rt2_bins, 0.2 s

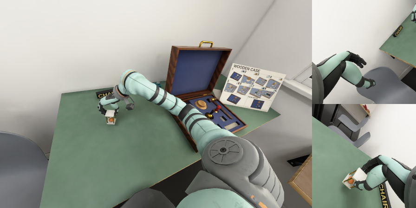R 517 -136 107, 2 3 -100, 60 80 4, 31, tips 13 15 105, 17 59 106, 3 59 105. L 482 284 261, 25 -9 -96, -91 33 -26, 49, tips 12 -8 105, 18 -70 105, 3 -70 105. Base. Head -41 35. Camera 190 -57 504, 46 -54 -71, -63 -76 16

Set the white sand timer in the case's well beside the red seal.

0 104 86 128 130 128 114 204 128 132 127 128 126 127 128 128 127 128 128 128 128 128 128 102 128 128 128 128 128 128 128 128 128 128 128 128 128 128
